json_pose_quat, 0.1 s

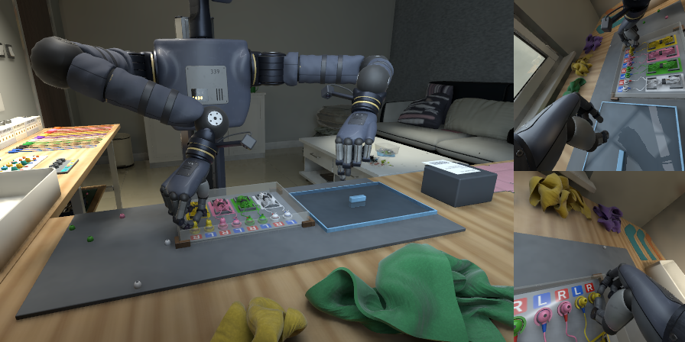R 523 -110 24, -2 -2 -100, 71 -70 0, 0, tips 18 34 106, 19 55 108, 6 45 63, -10 43 57, -22 42 52. L 528 238 103, 0 0 -100, -64 77 0, 7, tips 15 -31 125, 16 -63 126, 6 -43 74, -10 -40 66, -21 -39 59. Base. Camera 1110 -147 324, -91 28 -30, 29 96 -2
{"right": {"position": [0.523, -0.110, 0.024], "rotation": [0.006, 0.922, 0.386, -0.012], "gripper": 0.000, "thumb": [0.018, 0.034, 0.106], "index": [0.019, 0.055, 0.108], "middle": [0.006, 0.045, 0.063], "ring": [-0.010, 0.043, 0.057], "little": [-0.022, 0.042, 0.052]}, "left": {"position": [0.528, 0.238, 0.103], "rotation": [0.003, 0.341, -0.940, 0.002], "gripper": 0.007, "thumb": [0.015, -0.031, 0.125], "index": [0.016, -0.063, 0.126], "middle": [0.006, -0.043, 0.074], "ring": [-0.010, -0.040, 0.066], "little": [-0.021, -0.039, 0.059]}, "base": [0.000, 0.000, 0.000]}

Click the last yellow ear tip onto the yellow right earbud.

{"right": {"position": [0.524, -0.109, 0.022], "rotation": [-0.001, 0.922, 0.387, -0.002], "thumb": [0.019, 0.038, 0.105], "index": [0.020, 0.051, 0.106], "middle": [0.006, 0.045, 0.064], "ring": [-0.010, 0.043, 0.056], "little": [-0.021, 0.041, 0.052]}, "left": {"position": [0.529, 0.238, 0.103], "thumb": [0.014, -0.031, 0.125], "index": [0.016, -0.062, 0.126], "middle": [0.007, -0.043, 0.073]}}
